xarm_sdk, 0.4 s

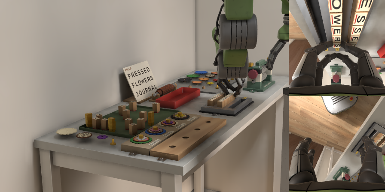R 341 -154 176, 0 0 -100, 34 94 0, 126, tips 18 -74 147, 18 74 147, -18 74 147, -18 -74 147. L 538 -31 52, 22 -26 -94, 76 65 0, 15, tips 18 15 147, 18 -16 147, -18 -5 146, -18 6 145. Base. Camera -1139 847 497, 93 -28 -24, -30 -95 -3
right.set_servo_cartesian([340.7, -154.2, 176.2, -180.0, 0.1, 159.8])
right.set_gripper_position(850)
right.move_thumb(18.4, -73.8, 146.7)
right.move_index(18.4, 73.6, 146.7)
right.move_middle(-18.4, 73.6, 146.7)
right.move_ring(-18.4, -73.6, 146.7)
left.set_servo_cartesian([537.5, -30.6, 51.7, -179.8, 19.9, 130.3])
left.set_gripper_position(101)
left.move_thumb(18.4, 15.0, 146.7)
left.move_index(18.4, -16.1, 146.7)
left.move_middle(-18.4, -5.3, 145.5)
left.move_ring(-18.4, 5.9, 145.5)
base.move(0.0, 0.0, 0.0)

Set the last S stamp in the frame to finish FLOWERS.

right.set_servo_cartesian([341.0, -154.3, 176.1, -180.0, 0.1, 159.8])
left.set_servo_cartesian([536.7, -29.7, 49.7, -179.8, 19.9, 130.3])
left.set_gripper_position(109)
left.move_thumb(18.4, 16.0, 146.7)
left.move_index(18.4, -17.2, 146.8)
left.move_middle(-18.4, -6.6, 145.6)
left.move_ring(-18.4, 7.0, 145.5)
base.move(-0.1, -0.1, 0.0)
